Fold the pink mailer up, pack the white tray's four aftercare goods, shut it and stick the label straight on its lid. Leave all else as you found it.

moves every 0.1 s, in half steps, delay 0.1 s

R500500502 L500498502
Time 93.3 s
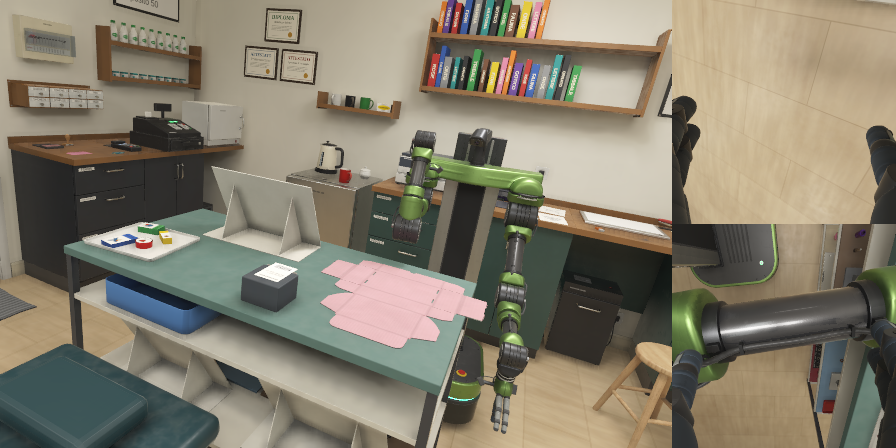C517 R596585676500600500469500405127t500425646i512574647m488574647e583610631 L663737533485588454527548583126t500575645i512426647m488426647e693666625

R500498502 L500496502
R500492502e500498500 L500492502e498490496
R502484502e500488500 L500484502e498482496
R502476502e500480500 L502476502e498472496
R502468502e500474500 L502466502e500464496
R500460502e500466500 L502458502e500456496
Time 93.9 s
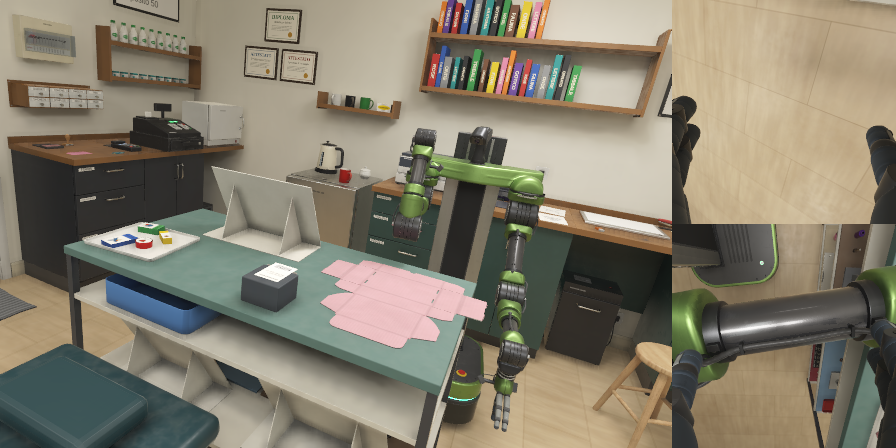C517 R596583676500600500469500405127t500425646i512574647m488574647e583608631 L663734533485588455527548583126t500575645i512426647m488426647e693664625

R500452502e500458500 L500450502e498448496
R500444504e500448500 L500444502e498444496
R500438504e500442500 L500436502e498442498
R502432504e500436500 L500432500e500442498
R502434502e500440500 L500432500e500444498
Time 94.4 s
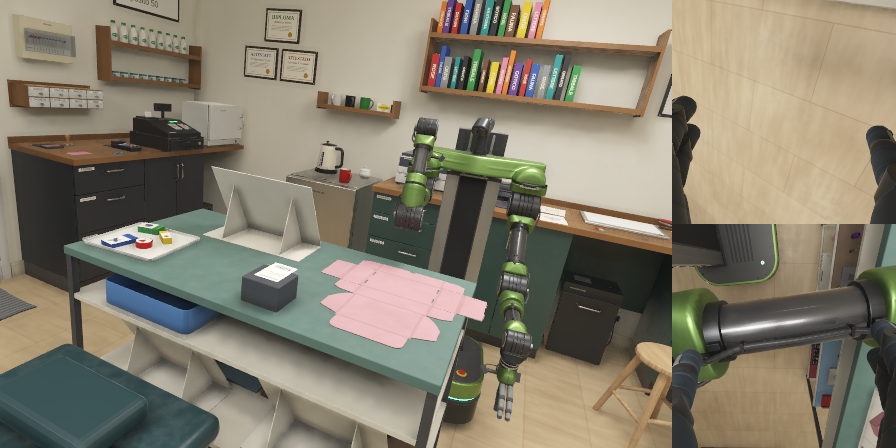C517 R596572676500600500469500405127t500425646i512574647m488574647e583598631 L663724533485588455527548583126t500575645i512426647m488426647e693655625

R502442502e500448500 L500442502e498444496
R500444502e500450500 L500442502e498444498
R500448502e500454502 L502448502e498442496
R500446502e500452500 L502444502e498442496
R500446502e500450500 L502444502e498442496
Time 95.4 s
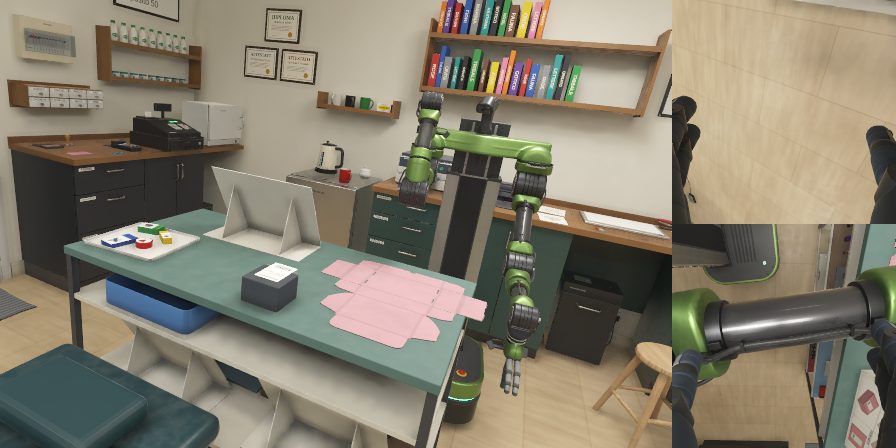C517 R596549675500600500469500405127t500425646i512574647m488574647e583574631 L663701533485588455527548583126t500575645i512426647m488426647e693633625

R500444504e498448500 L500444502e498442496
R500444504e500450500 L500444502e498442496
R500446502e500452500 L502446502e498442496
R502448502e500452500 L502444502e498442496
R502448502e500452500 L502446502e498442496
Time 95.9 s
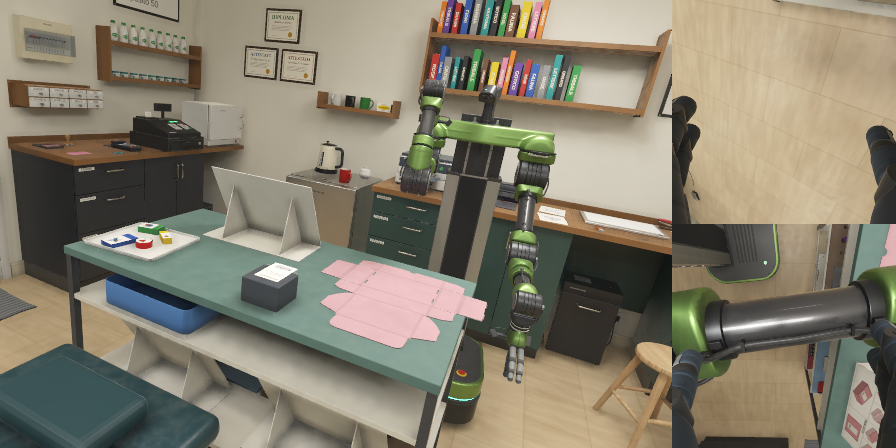C517 R596538676500600500469500405127t500425646i512574647m488574647e583563631 L663690533485588455527548583126t500575645i512426647m488426647e693622625

R502448502e500452500 L500446502e498442496
R500446502e500452500 L500446502e498442496
R500446502e500452500 L500444502e498442496
R500444502e500448500 L500442502e498442496
R500444504e500448500 L502442502e498442496
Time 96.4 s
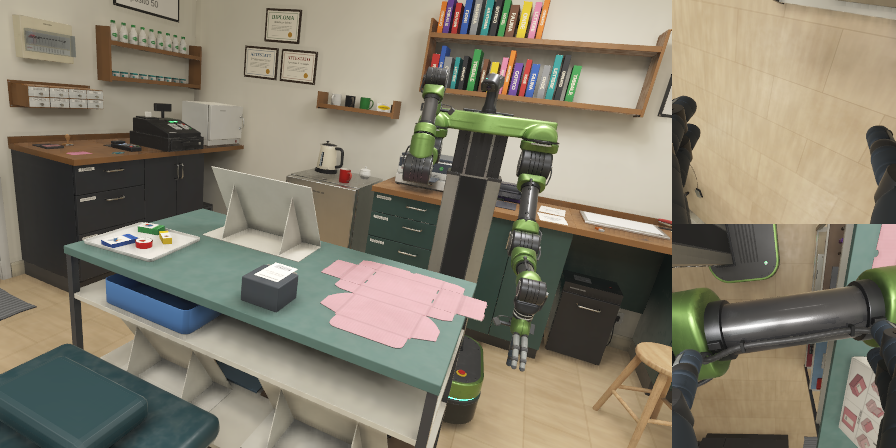C517 R596527675500600500469500405127t500425646i512574647m488574647e583553631 L663679533485588454527548583126t500575645i512426647m488426647e693611625

R502446504e500450500 L502444502e498440496
R502444504e500450500 L502444502e498440496
R502444502e500448500 L500442502e498440496
R500444502e500450500 L500444502e498440494
R500446502e500450500 L500444502e498440496
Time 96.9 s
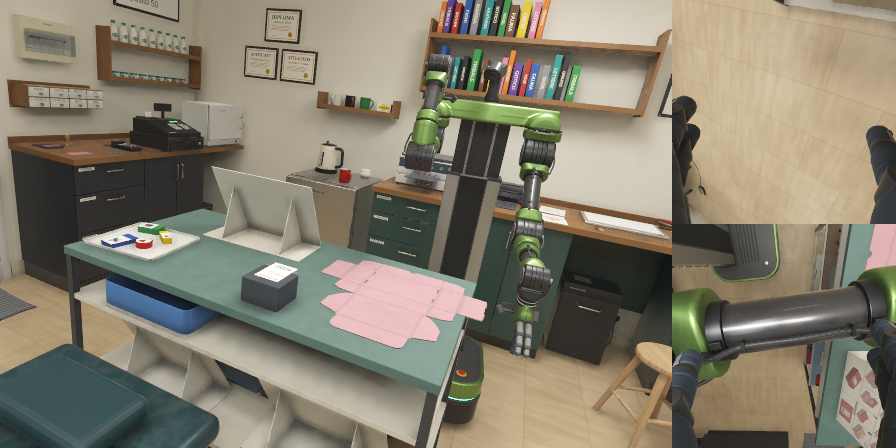C517 R596516676500600500469500405127t500425646i512574647m488574647e583541631 L663667533485588455527548583126t500575645i512426647m488426647e693600625

R500446502e500450500 L500444502e498440494
R502446504e500452500 L500444502e498440496
R502444504e500448500 L500442502e498440496
R502444504e500448500 L502442502e498440496
R500444502e500450500 L502444502e498440496
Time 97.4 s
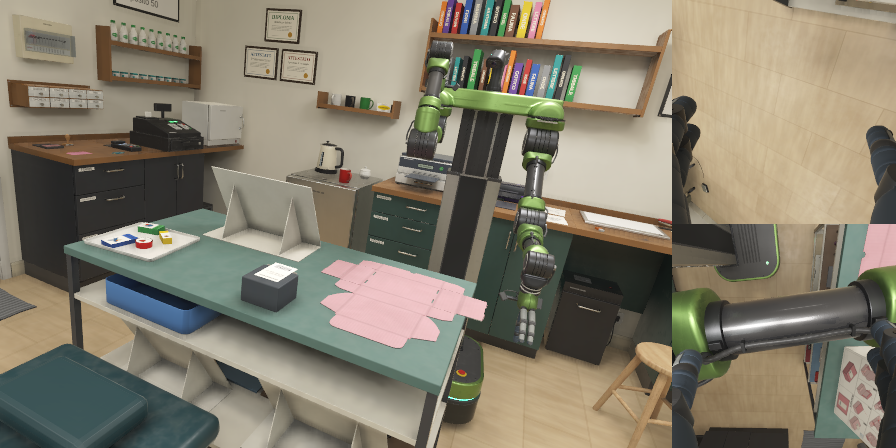C517 R596505676500600500469500405127t500425646i512574647m488574647e583530631 L663656532485588454527548583126t500575645i512426647m488426647e693589625

R500444502e500450500 L502444502e498440496
R500446502e500450500 L500444502e498440496
R500444502e500450500 L500442502e498440496
R502446504e500450500 L500444502e498440496
R502450504e500454502 L500448502e498440494
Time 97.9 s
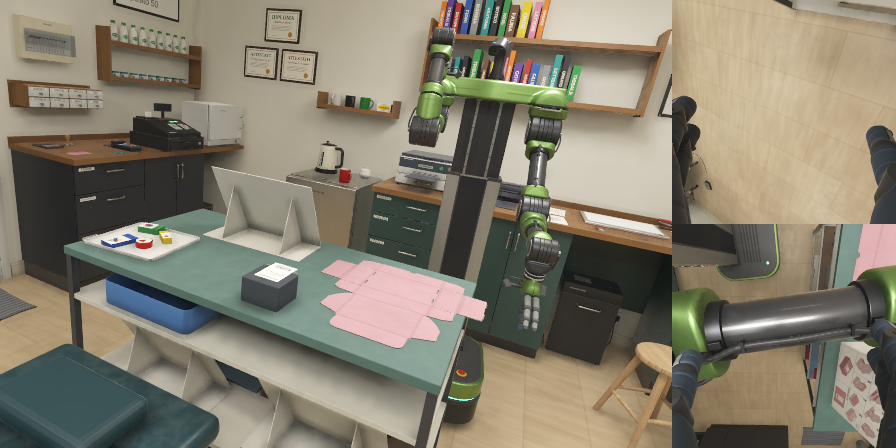C517 R596494675500600500469500405127t500425646i512574647m488574647e583519631 L663645532485588454527548583126t500575645i512426647m488426647e693577625

R502456504e500462502 L502456502e498440494
R500464502e500470502 L502464502e498448494
R500474502e500480502 L502472502e498460494
R500484502 L500482502e498476496
Le498486496
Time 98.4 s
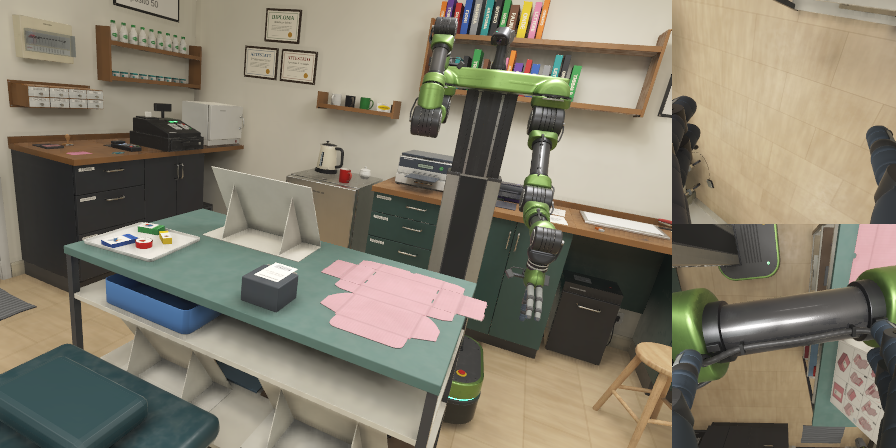C517 R596486676500600500469500405127t500425646i512574647m488574647e583511631 L663638532485588455527548583126t500575645i512426647m488426647e693567625

hold
hold
hold
R482492503508490504500 L500490508504484500500
R462486500517478511500 L497486514508470500500
R446482497527470516500 L495480518512458501500
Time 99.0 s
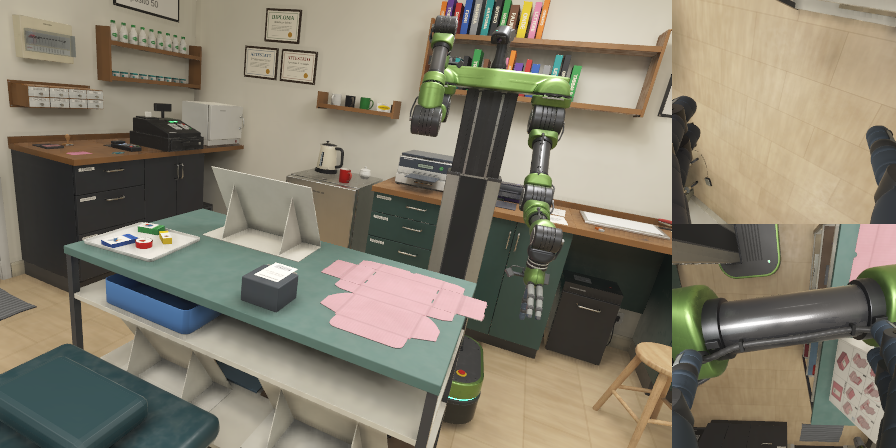C517 R595485676499600502471502404127t500425646i512574647m488574647e583510631 L663637533487588455524547585126t500575645i512426647m488426647e693566625

R438484493533468516500 L497480518514454501500
R435488486533470518500 L497480518514452501500
R431494482535470520500 L497480518514452501500
R431498478533468522500 L497480520514452501500
R429502476531466522500 L497478520514452501500
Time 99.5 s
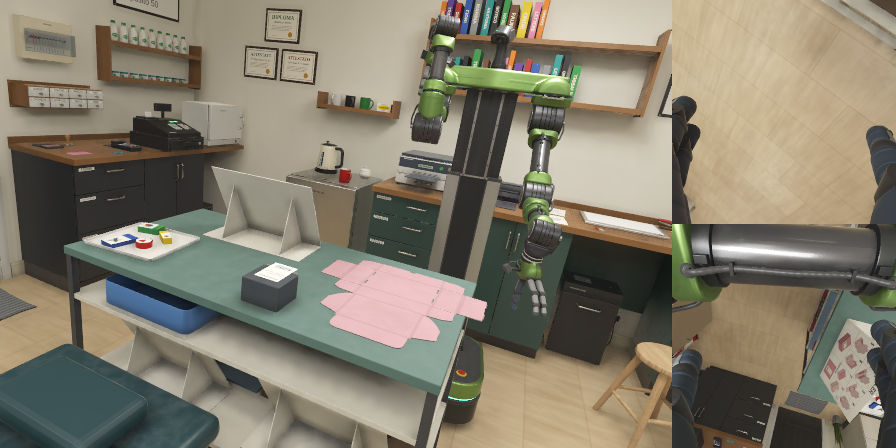C517 R581482673485596523491522403127t500425646i512574647m488574647e585516631 L663633536501592461495539592126t500575645i512426647m488426647e692564623

R430506470529466524500 L497480520516452501500
R430510466525466523500 L497480520516452501500
R430516460523464525500 L497480520514454499500
R430520456521462525500 L497478520514454499500
R433524450519460527500 L497478520514454501500
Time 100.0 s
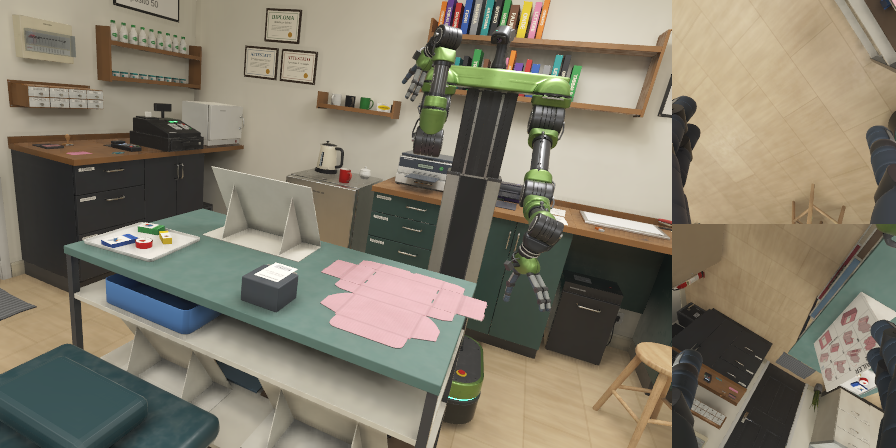C517 R566484667464586535509541409127t500425646i512574647m488574647e588527634 L662630540512596473463529588126t500575645i512426647m488426647e691562621

R437528444517460527500 L497478518514452501500
R441534439515460527500 L497478518514452501500
R446538433513458527500 L497478518514452501500
R448544427511458525500 L497480518514452501500
R452548421509456525500 L499480518514452501500
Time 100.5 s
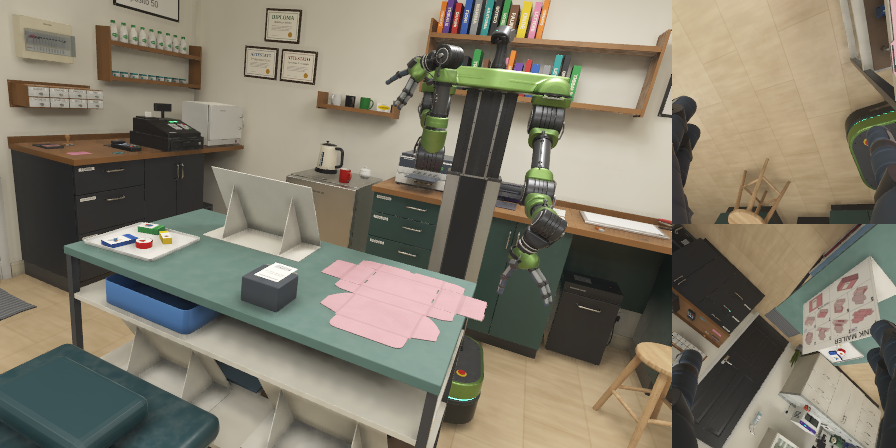C517 R553491654440574531525554419127t500425646i512574647m488574647e593542639 L661626543519598488436521574126t500575645i512426647m488426647e690560619

R456554417507456524500 L499480518516452501500
R463558412507456524500 L499480518516452501500
R469564410505456524500 L497480518516452501500
R473570410503454522500 L497480518514454501500
R477576413503454522500 L497478518514454499500
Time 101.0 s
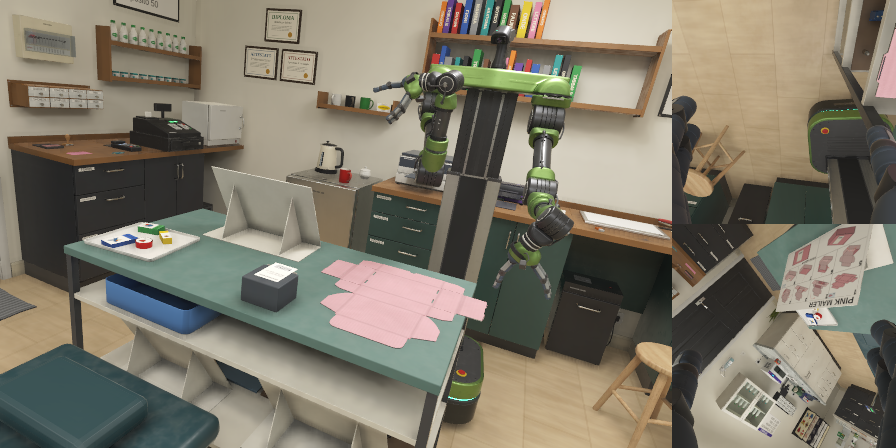C517 R544502635422561513537563432127t500425646i512574647m488574647e598557648 L661622547519598505414514549126t500575645i512426647m488426647e692559618

R479578417503456524500 L497480518514454499500
R476572427502458528500 L499480518516452501500
R472564434502460532500 L499480518516452501500
R465552444504462534500 L499480516514452501500
R461540450506464534500 L499480516514452501500
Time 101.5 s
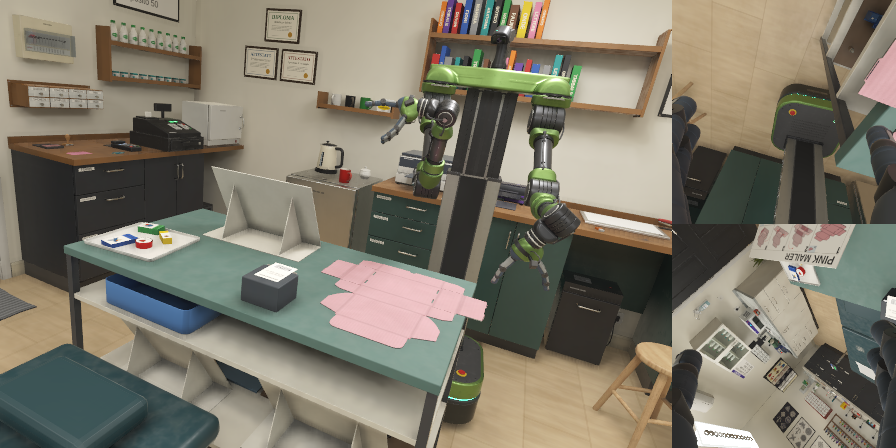C517 R537517617410542488542574448127t500425646i512574647m488574647e602575667 L660618551514596523402511516126t500575645i512426647m488426647e694560618

R458532454508464533500 L497480516514452501500
R458528456508464533500 L497480516516454501500
R460528456510464533500 L497482516516454501500
R462528456510462533500 L499482516516454501500
R466530458512462531500 L499482514516452499500
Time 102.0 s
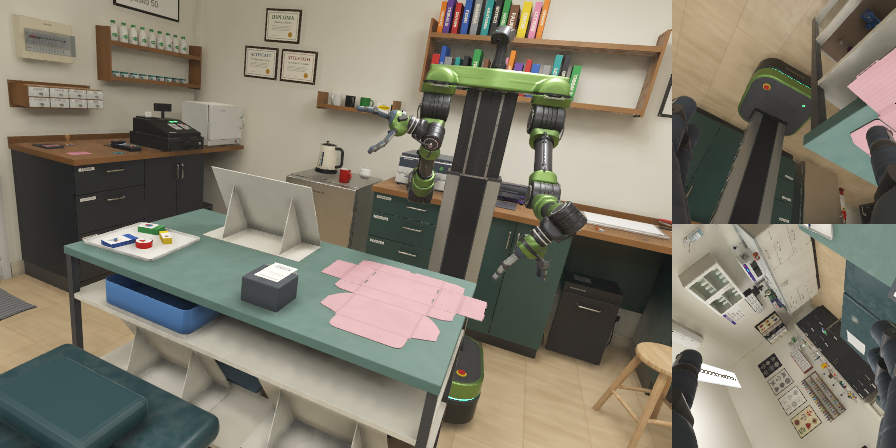C517 R529522608408525469536585461127t500425646i512574647m488574647e600582679 L659615553505593535401510487126t500575645i512426647m488426647e696562620

R470532462514460529500 L499480514516452499500
R476536465515460525500 L499482516516452501500
R480542467517458523500 L499482516516454501500
R484546469519458521500 L499482514516454501500
R489550475519460519500 L499482514516456501500
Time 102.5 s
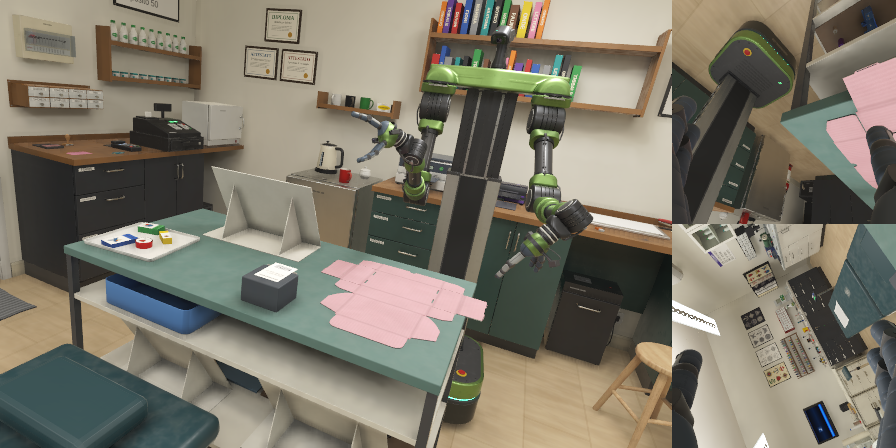C517 R524529599416512446527594480127t500425646i512574647m488574647e599587692 L659611556491589545411513457126t500575645i512426647m488426647e699566623

R495538484513472513500 L499488510510468501500
hold
L500498504502494500500
hold
hold
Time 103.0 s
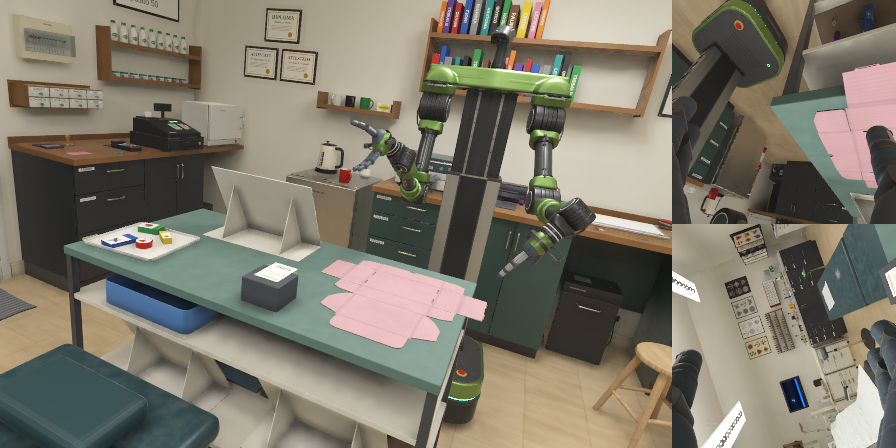C517 R523536596425511435523597491127t500425646i512574647m488574647e599589699 L658609558483586548420516443126t500575645i512426647m488426647e700568625

hold
hold
L502496504
R502496506 L502496506
R502496506
hold
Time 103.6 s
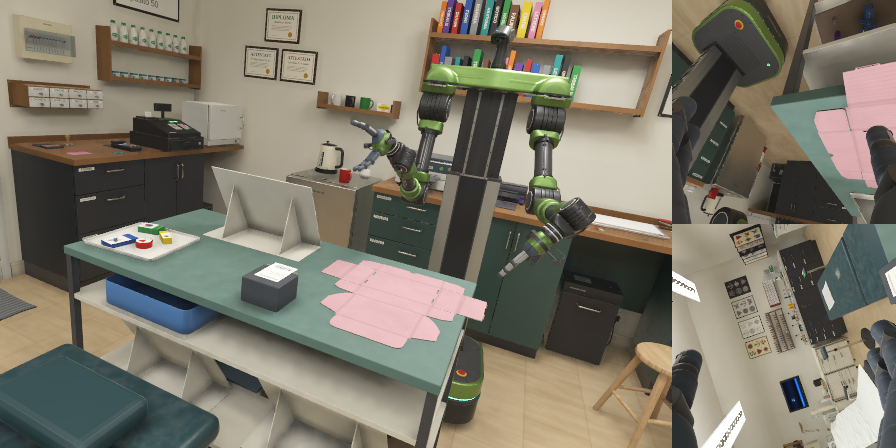C517 R523535596425511435523597491127t500425646i512574647m488574647e599589699 L658609558483586548420516443126t500575645i512426647m488426647e700568625

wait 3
R502498496500496502500
R507498484502492504500
R512498467502484506500
R519500449504478508500
R528506433507468510500
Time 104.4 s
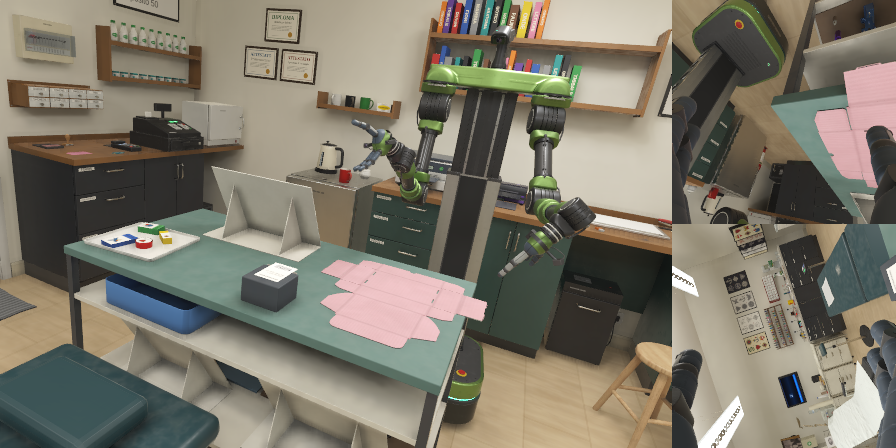C517 R524535592428510431521598493127t500425646i512574647m488574647e599589698 L658609558483586548420516443126t500575645i512426647m488426647e700569625

R537516418511460513500
R547526404515452511500
R558542397520446509500
R568560394526440505500
R578580396532434502500
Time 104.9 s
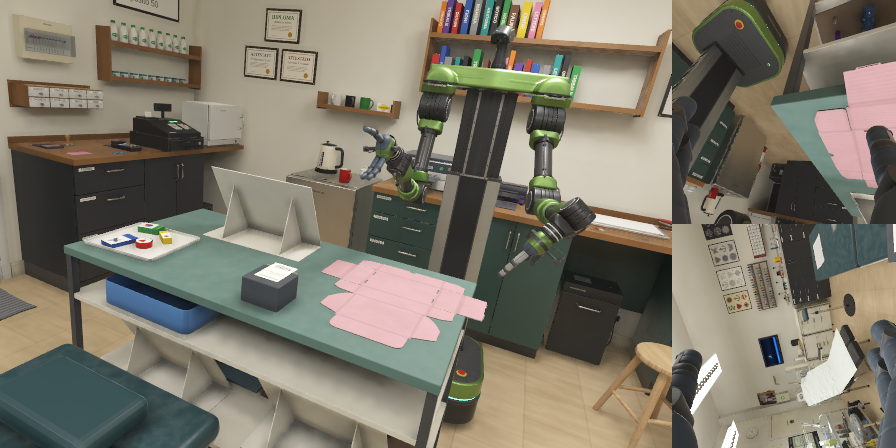C517 R532539576447512416514599505127t500425646i512574647m488574647e596587694 L658609558483586548420516443126t500575645i512426647m488426647e700569625

R585602405540430496500
R586622421550430493500
R575636442560436495500
R552640465568442504500
R527640491573450512500
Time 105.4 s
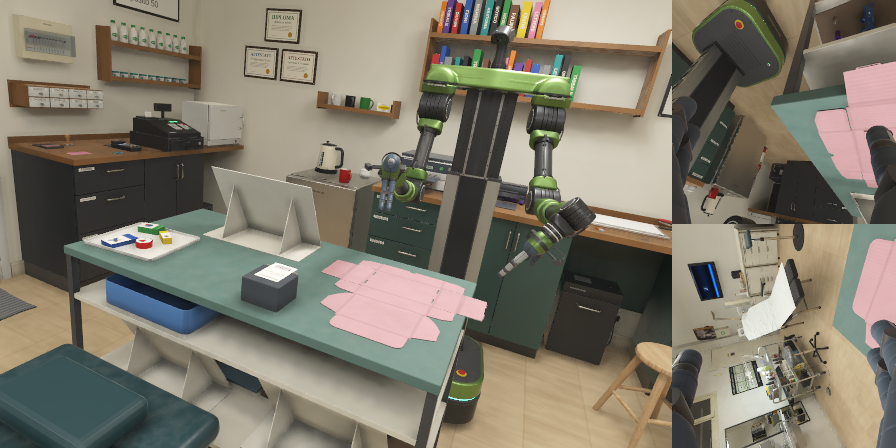C517 R549561556489538408505593538127t500425646i512574647m488574647e592584688 L658609558483586548420516443126t500575645i512426647m488426647e700569626

R505640516579456516500
R492636542581460516500
R481626563583464513500
R472612581584470509500
R467596594584474505500
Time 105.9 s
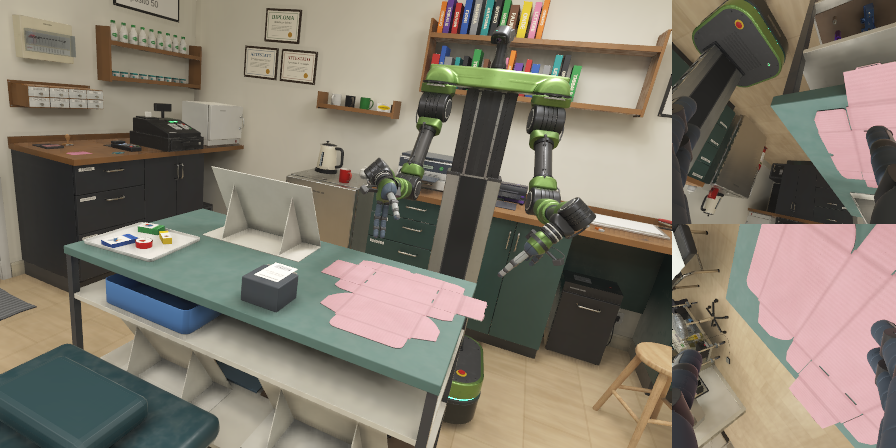C517 R551590559508580441480560578127t500425646i512574647m488574647e585579679 L658609558483586548420516443126t500575645i512426647m488426647e700569626

R464578604580480502500
R464560608576484502500
R466540606568488500500
R469524598562492499500
R475514587552494499500
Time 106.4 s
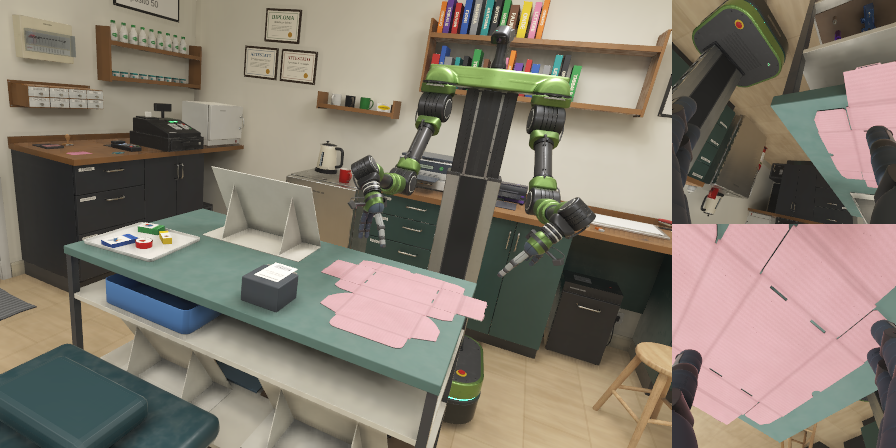C517 R544607581512599492466511593127t500425646i512574647m488574647e578573673 L658609558483586548420516443126t500575645i512426647m488426647e700569626

R480506573544496498500
R485500555532496498500 L502498502
R490498538522498499500
hold
R499498510506500500500
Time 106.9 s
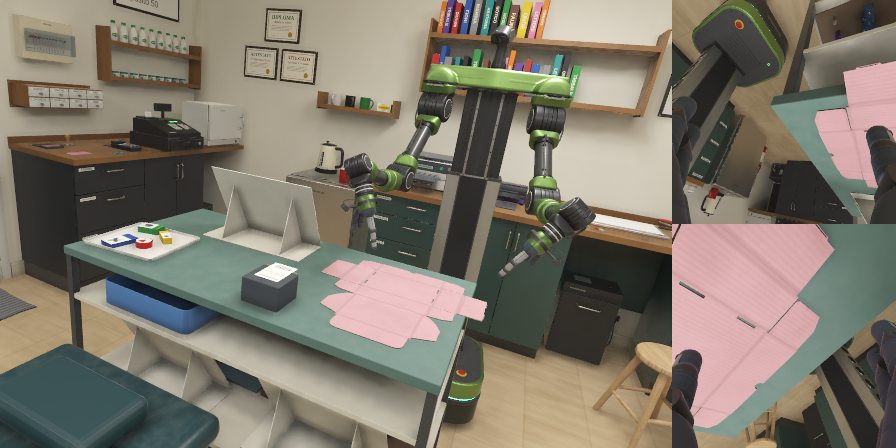C517 R540609595513597522463484592127t500425646i512574647m488574647e574569670 L658609558483586548420516443126t500575645i512426647m488426647e700569626

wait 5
R502498500
hold
R502498500
hold
hold
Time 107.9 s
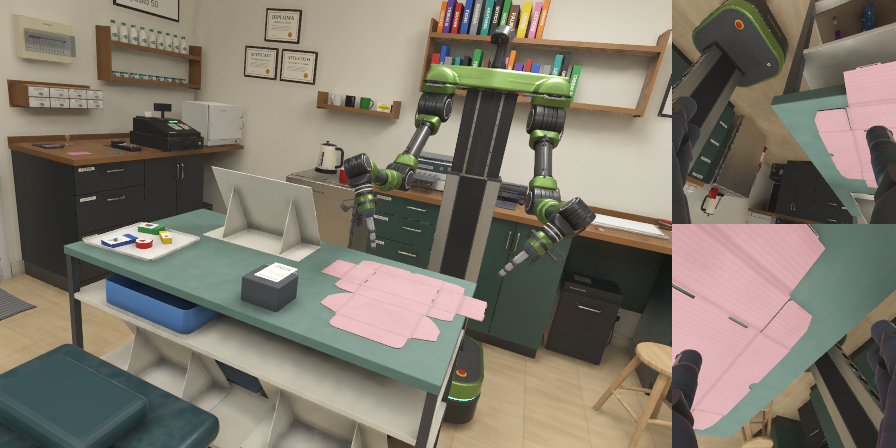C517 R540609596513596524463482591127t500425646i512574647m488574647e574569669 L658609558483586548420516443126t500575645i512426647m488426647e700569626

B502500499
B509499495
B520497488
B531495482
B539494478
B543494476
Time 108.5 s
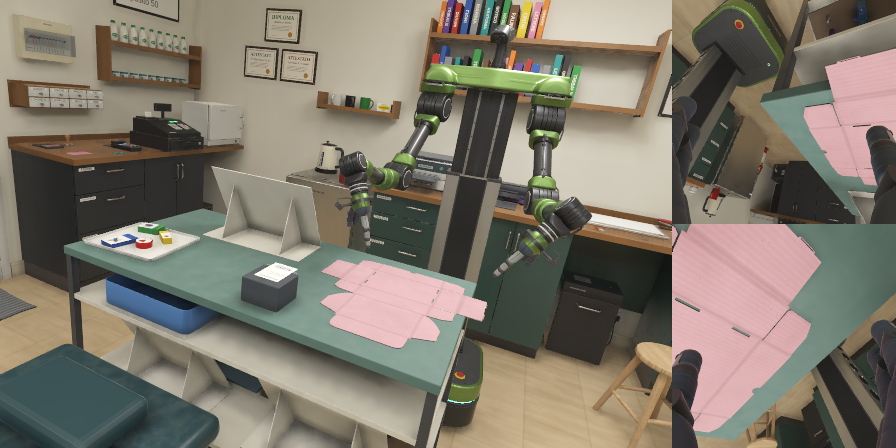C517 R533608594513596524466482592127t500425646i512574647m488574647e569568665 L651608553484586548418516445126t500575645i512426647m488426647e694568618

B542494477
B537495479
B528496484
B516498490
hold
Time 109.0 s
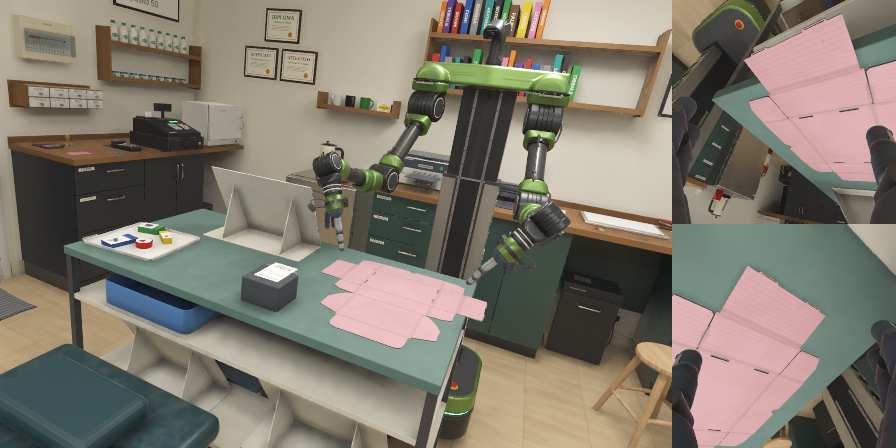C517 R512610586516596523474482595127t500425646i512574647m488574647e555569655 L626609535489586550414517452126t500575645i512426647m488426647e676569598

hold
hold
hold
hold
hold
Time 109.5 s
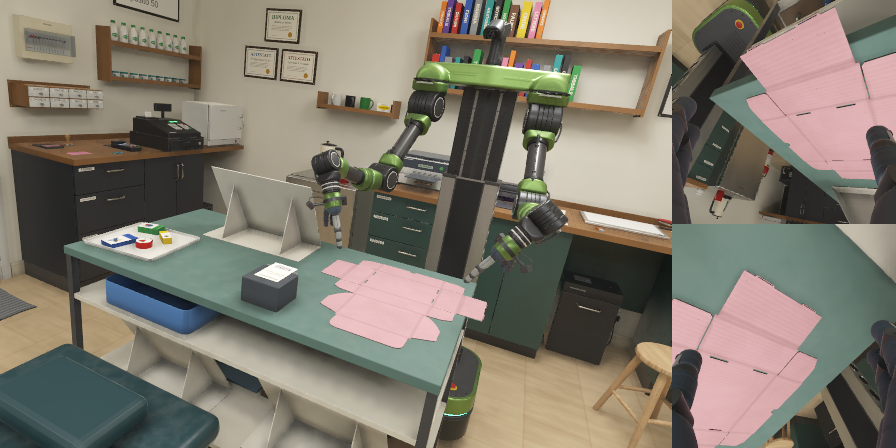C517 R513609587515596523474482595127t500425646i512574647m488574647e555569655 L627609536488586550414516452126t500575645i512426647m488426647e676569597

hold
hold
hold
R502494502 L502494502
R502486500e496482496 L502486500e498482494
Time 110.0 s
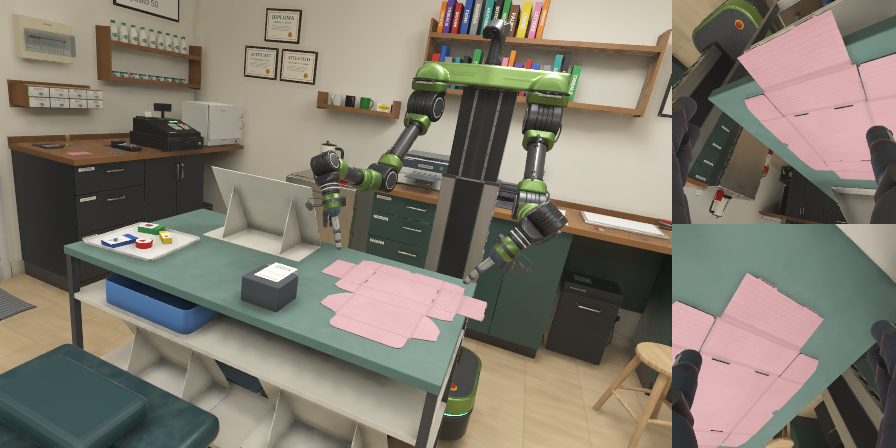C517 R513609586515596523474482595127t500425646i512574647m488574647e555569655 L626609535489586550414516452126t500575645i512426647m488426647e676569597

R500476500e498472496 L500476500e498470494
R502472500e498468496 L500472502e498466496
R502480502 L502480504
hold
hold
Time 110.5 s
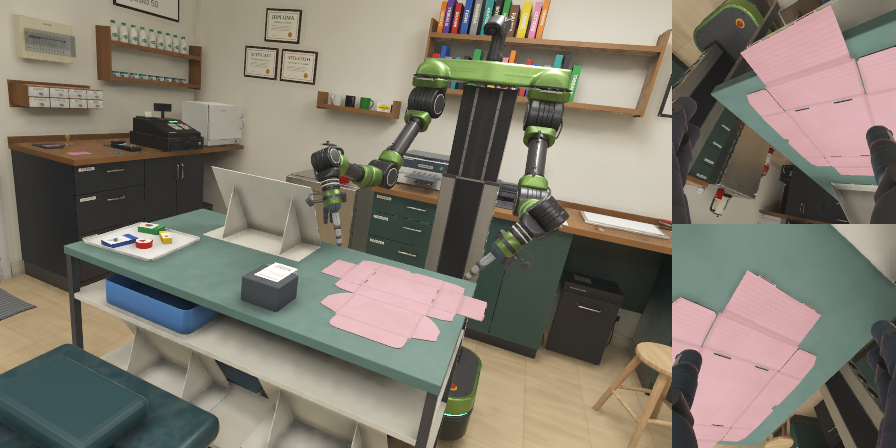C517 R512605586515596523474482595127t500425646i512574647m488574647e555565655 L626605535489586550414516452126t500575645i512426647m488426647e676565597

hold
R502502500 L502504500
R506530492508498502500 L502542502502496500500
R513562487514494503500 L502584502502492500500
R515588483520492503500 L502618504504488498500
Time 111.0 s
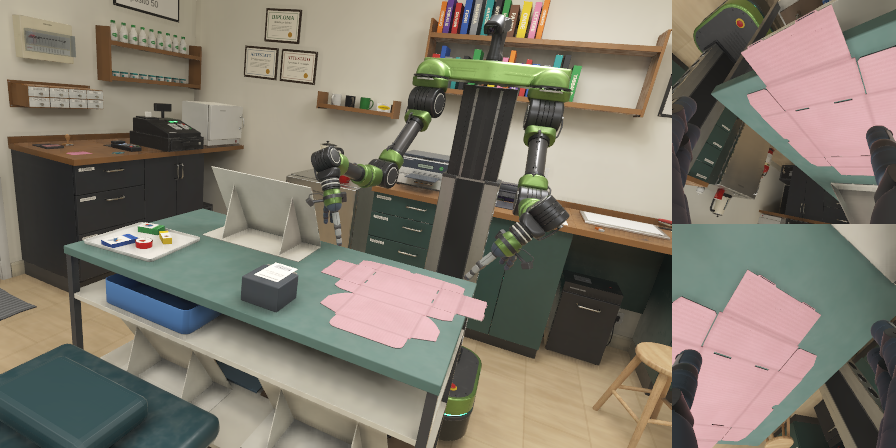C517 R513606586515596523474481595127t500425646i512574647m488574647e555565655 L626606535488586550414516452126t500575645i512426647m488426647e676565597

R511596485518492501500 L502628504502488498500
R500594496512494501500 L502616504502488498500
R492586508506496498500 L502598504
R489570515502498496500 L502572506500494500500
R491556514498498496500 L502552506
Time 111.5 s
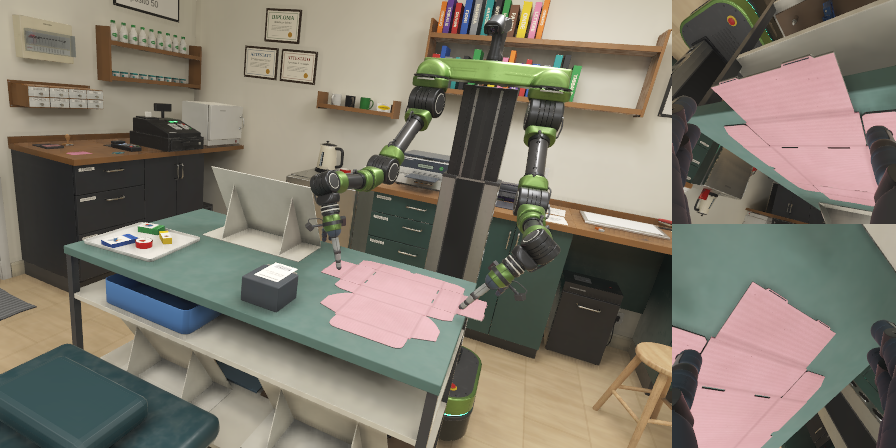C517 R514625583514593535469470590127t500425646i512574647m488574647e554559649 L626630535485584552418519446126t500575645i512426647m488426647e676565597

R495544510496500496500 L502530504
R500538506 L502514502498498500500
R500524502496500498500
hold
hold
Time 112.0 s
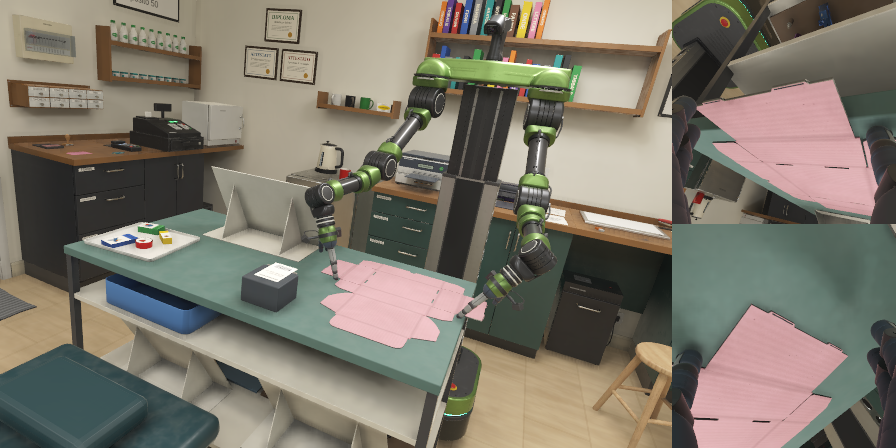C517 R512634585516593533468473591127t500426646i512574647m488574647e550556647 L626636536483585550418517445126t500575645i512426647m488426647e676564597

hold
hold
Rt500498499
R510504507 L501504510
R521500511 L499500522502500496500
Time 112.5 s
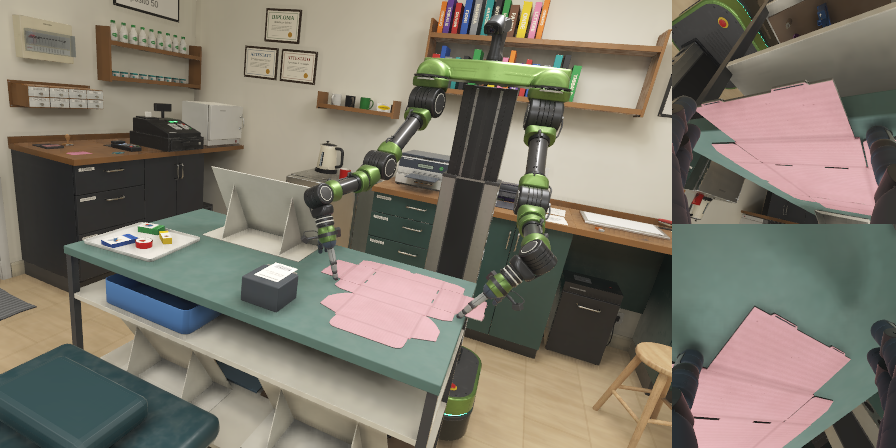C517 R512634585517593532467475591127t500426646i512574647m488574647e550556648 L626636535483585550418516445126t500575645i512426647m488426647e676564597

R539498524506502502500 L506498536
R556496541t500499500 L523498551t500498501
R567496560506500502500 L543498564
R572498570 L558498571
R572500572t500499500 L564500576t500498501
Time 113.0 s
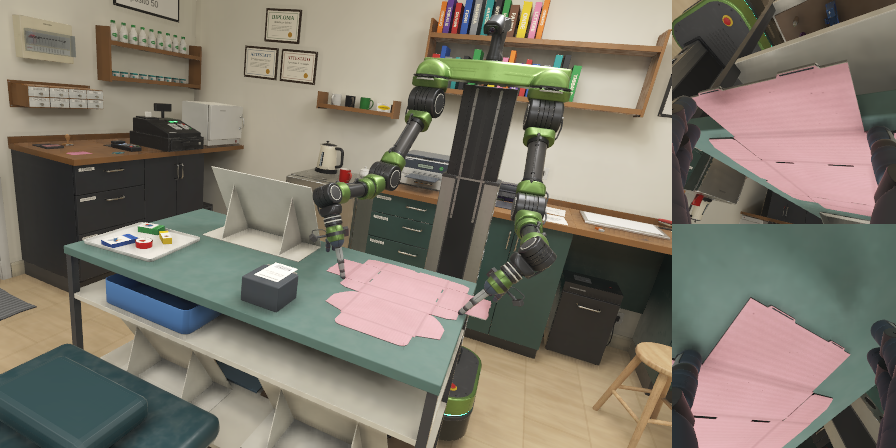C517 R520634591516593533469473591127t500425646i512574647m488574647e558567655 L630636543483585549419516444126t500576645i512426647m488426647e679572605

R572500570502498498500 L566500574
R570502570 L566502572
R570502570t500499499 L566502572
R570502570 L568502574
R570500570502498498500 L568500574
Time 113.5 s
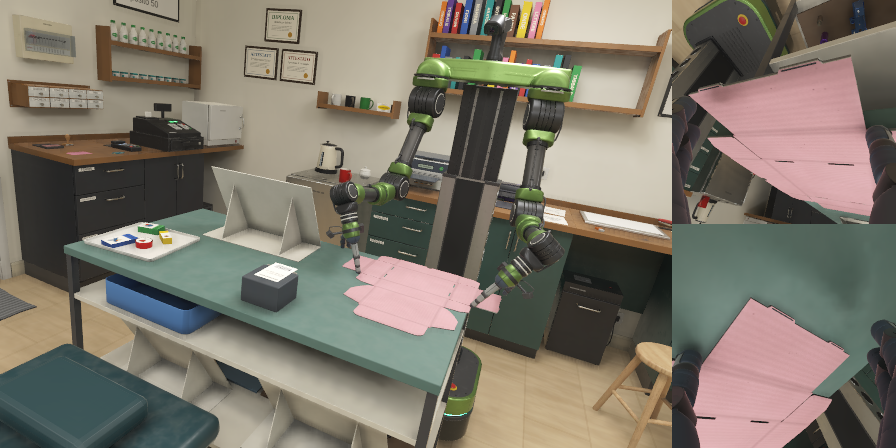C517 R533634605516593532469474591127t500425646i512574647m488574647e570579670 L643636556483585549419516444126t500575646i512426647m488426647e687581621

R570500570 L568500574
R570500570 L568500572504502498500t500499500
R564500566502498498500 L562502568
R555500557 L555500559
R545500549 L545500551
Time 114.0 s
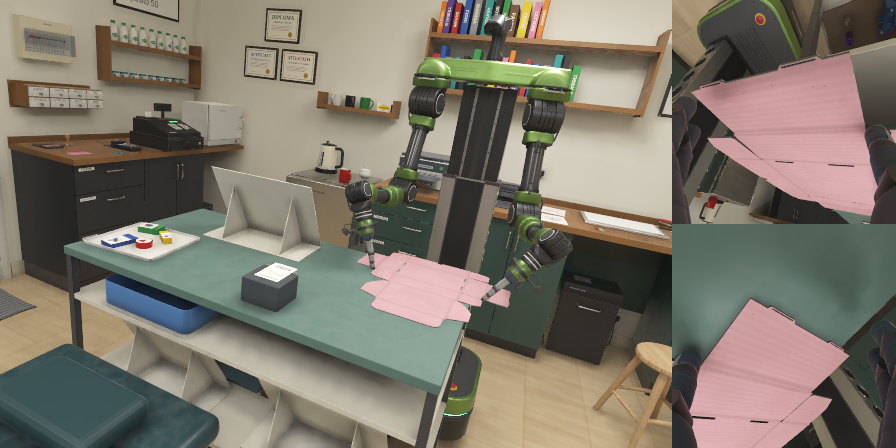C517 R547634618516593532468474591127t500425645i512574647m488574647e582585684 L656636570483585550419517444126t500574646i512426647m488426647e692586636

R540500540502498498500 L540500544
R532500532 L530500534t500501500
R521500521 L519500521
hold
hold
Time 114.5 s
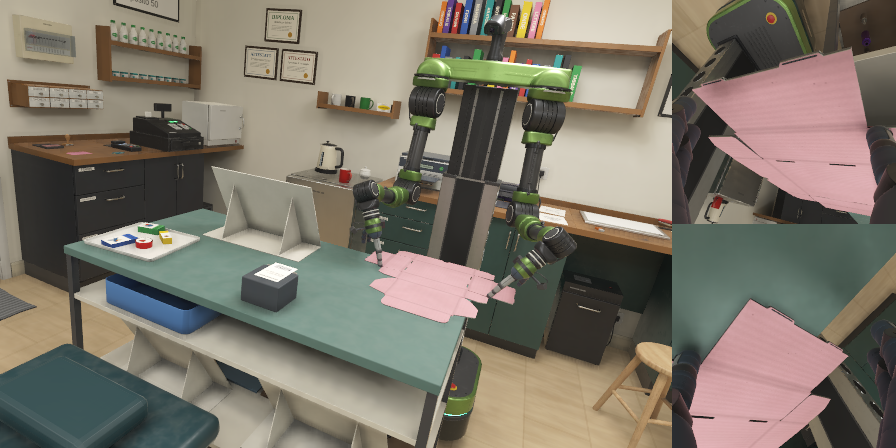C517 R553634625516593533467474591127t500424645i512574647m488574647e588587692 L663636577484585551419518444126t500576645i512426647m488426647e694587644

hold
hold
Rt500501500 Lt500499500
R500500500
R500500498 L498500498 B498500500
R498500494 L498498494 B496500500
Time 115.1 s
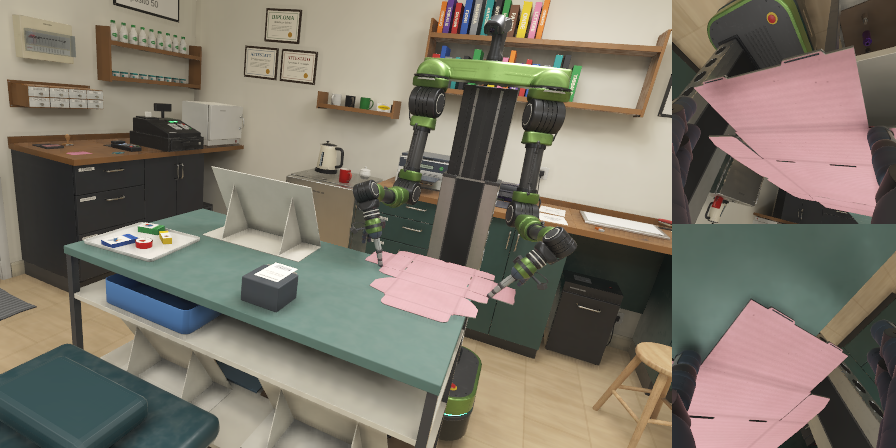C517 R553634625517593533467474591127t500425645i512574647m488574647e588587692 L663636577484585551419518445126t500576645i512426647m488426647e694587645

R496500492t500500501 L496498492t500498501 B495500500
R495500490 L495498490 B494500500
R493500486 L493500486 B492500500
R491500481 L491500481 B490500500
R491500479 L491500479 B490500500
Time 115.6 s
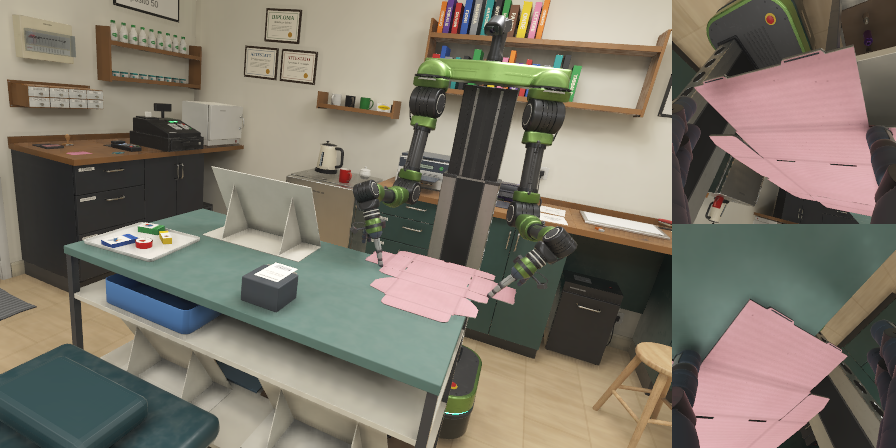C517 R553634625517593533467474591127t500424646i512574647m488574647e588587693 L663636577484585551419518445126t500575645i512426647m488426647e695587645

R491500477t500502500 L489500477 B489500500
R489500475 L487500475 B488500500
R488500471 L486500471 B486500500
R486500471 L486498471 B485500500
R484500469 L486498469 B485500500
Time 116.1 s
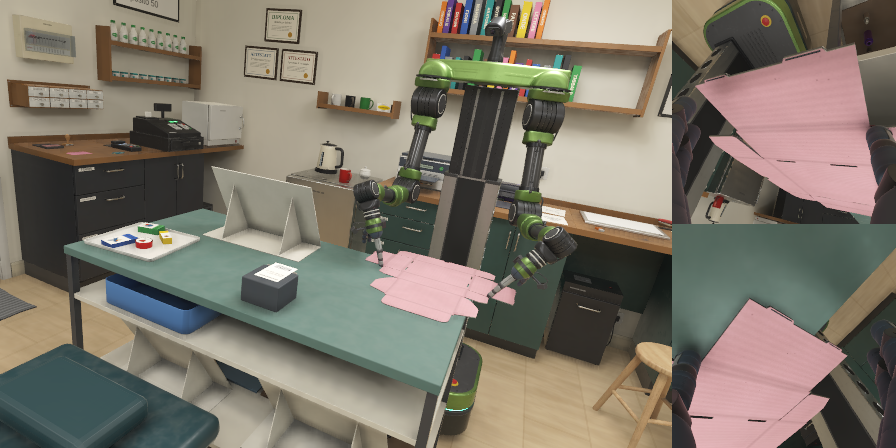C517 R554634625517593533467474591127t500425645i512574647m488574647e588586694 L663636578484585551419518445126t500575645i512426647m488426647e697586645

R484500467 L484498467 B484500500
R482500463t500502501 L484500465 B484500500
R482500463 L482500463 B483500500
R482500463 L482500463 B483500500
R482500463t500501501 L482500461 B482500500
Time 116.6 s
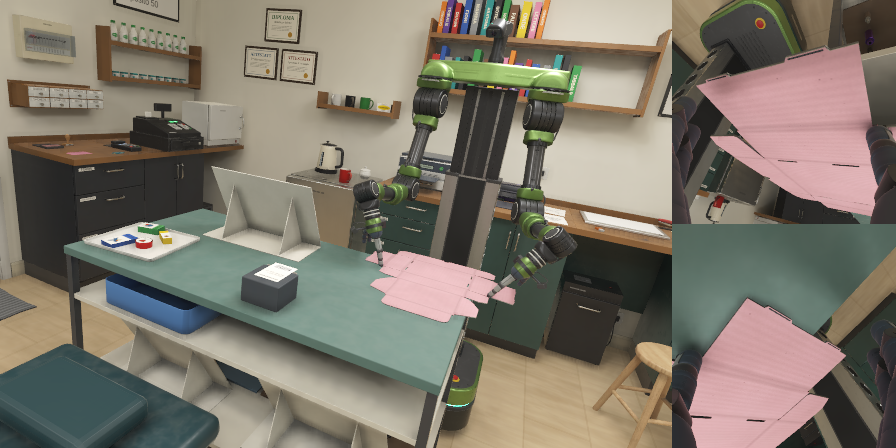C517 R554634626517593533467474591127t500425645i512574647m488574647e587584695 L664636578484584551419518445126t500575646i512426647m488426647e699584645

R482500463 L482498463 B482501500
R482500463 L482500463 B483501500
R484500463 L482498463 B483500500
R484500461 L484500461 B483500500
R484500463 L482498463 B483500500
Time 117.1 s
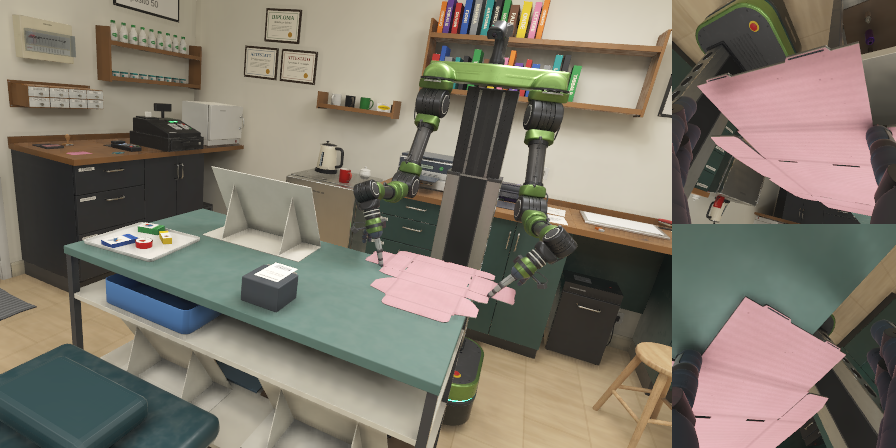C517 R554634626517593533467474591127t500425646i512574647m488574647e586581696 L664636578484584551418518445126t500575646i512426647m488426647e701581645

R484500465 L484498465 B484500500
R484500465 L484500465 B484500500
R484500467 L484500467 B485500500
R486500469 L486500469 B486500500
R488500471 L486498471 B487500500
